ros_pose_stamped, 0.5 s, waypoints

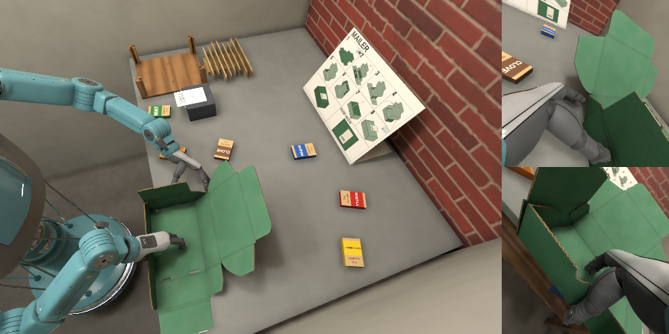R 523 -134 800, -3 -9 -100, 94 32 -6, 89, tips 16 -3 125, 21 100 125, 4 100 125. L 610 40 829, -7 -90 -42, -93 -10 36, 96, tips 17 10 123, 21 -106 124, 4 -106 126. Base. Camera 730 -331 1617, 10 49 -87, 99 -11 5
right_pose: {position: {x: 0.5230, y: -0.1337, z: 0.7998}, orientation: {x: 0.580, y: 0.814, z: -0.045, w: 0.011}}
right_gripper: {position: 0.0886}
right_thumb: {thumb_x: 0.0155, thumb_y: -0.0035, thumb_z: 0.1247}
right_index: {index_x: 0.0208, index_y: 0.1000, index_z: 0.1251}
right_middle: {middle_x: 0.0041, middle_y: 0.1002, middle_z: 0.1250}
left_pose: {position: {x: 0.6099, y: 0.0398, z: 0.8288}, orientation: {x: 0.689, y: -0.487, z: 0.277, w: 0.460}}
left_gripper: {position: 0.0960}
left_thumb: {thumb_x: 0.0166, thumb_y: 0.0096, thumb_z: 0.1228}
left_index: {index_x: 0.0215, index_y: -0.1057, index_z: 0.1242}
left_middle: {middle_x: 0.0042, middle_y: -0.1061, middle_z: 0.1256}
base: {forward: 0.0000, left: 0.0000, turn_left: 0.000}

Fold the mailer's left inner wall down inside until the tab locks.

right_pose: {position: {x: 0.5204, y: -0.1347, z: 0.7900}, orientation: {x: 0.578, y: 0.814, z: -0.061, w: -0.004}}
right_gripper: {position: 0.0864}
right_thumb: {thumb_x: 0.0156, thumb_y: -0.0029, thumb_z: 0.1254}
right_index: {index_x: 0.0207, index_y: 0.1002, index_z: 0.1250}
right_middle: {middle_x: 0.0052, middle_y: 0.0971, middle_z: 0.1270}
left_pose: {position: {x: 0.5925, y: 0.0228, z: 0.8482}, orientation: {x: 0.675, y: -0.494, z: 0.183, w: 0.516}}
left_thumb: {thumb_x: 0.0163, thumb_y: 0.0071, thumb_z: 0.1235}
left_index: {index_x: 0.0214, index_y: -0.1058, index_z: 0.1245}
left_middle: {middle_x: 0.0042, middle_y: -0.1063, middle_z: 0.1256}
base: {forward: 0.0001, left: 0.0001, turn_left: 0.000}
